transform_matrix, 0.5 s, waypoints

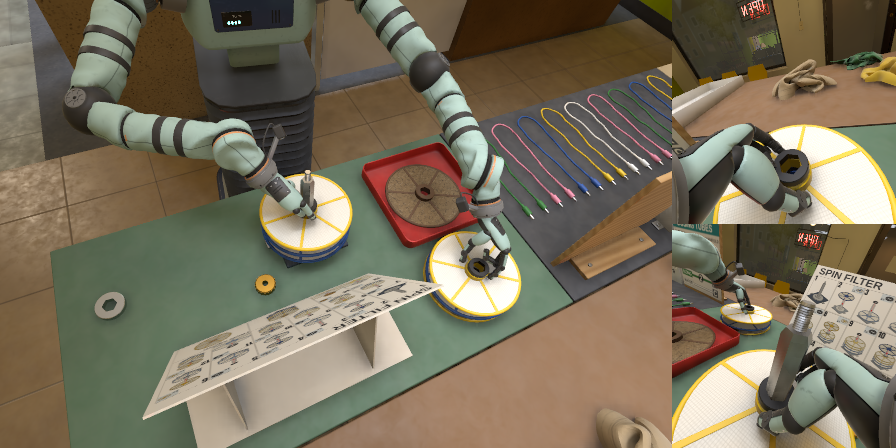R 556 24 103, -15 47 -87, 96 30 0, 29, tips 14 9 105, 13 64 105, 5 38 53. L 755 352 64, 32 -38 -87, -76 -65 0, 35, tips 13 -7 104, 12 -71 105, 5 -37 62. Base. Camera 1002 -94 772, -50 21 -84, 27 96 9
right matrix: -0.256 0.955 -0.147 0.556 0.831 0.295 0.472 0.024 0.495 -0.002 -0.869 0.103; gripper: 0.029; thumb: 0.014 0.009 0.105; index: 0.013 0.064 0.105; middle: 0.005 0.038 0.053
left matrix: 0.562 -0.762 0.322 0.755 -0.660 -0.648 -0.381 0.352 0.498 0.002 -0.867 0.064; gripper: 0.035; thumb: 0.013 -0.007 0.104; index: 0.012 -0.071 0.105; middle: 0.005 -0.037 0.062
base: 0.000 0.000 0.000

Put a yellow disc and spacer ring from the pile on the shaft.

right matrix: -0.256 0.955 -0.147 0.555 0.831 0.295 0.472 0.024 0.495 -0.001 -0.869 0.102; gripper: 0.039; thumb: 0.014 0.001 0.105; index: 0.013 0.075 0.105; middle: 0.005 0.037 0.056
left matrix: 0.556 -0.766 0.323 0.755 -0.662 -0.643 -0.385 0.351 0.502 0.000 -0.865 0.064; gripper: 0.012; thumb: 0.014 -0.028 0.102; index: 0.014 -0.051 0.102; middle: 0.005 -0.037 0.059
